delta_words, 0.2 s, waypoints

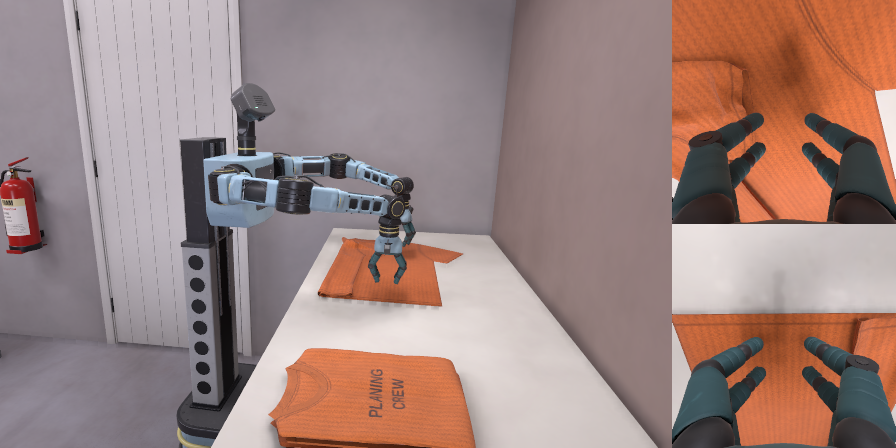R 164 477 1234, 0 100 0, -99 0 16, 42, tips 19 -29 131, 19 29 131, -19 29 131, -19 -29 131. L 260 476 1628, 0 100 0, 79 0 -61, 42, tips 18 29 131, 19 -29 131, -19 -29 131, -19 29 131. Base. Camera 544, 0 24 97, 100 -1 0

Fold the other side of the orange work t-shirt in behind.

R left 1 up 1 open 1t500500500m500500500r500500500 L left 1 up 1 open 1t500500500i500500500m500500500 B515501495
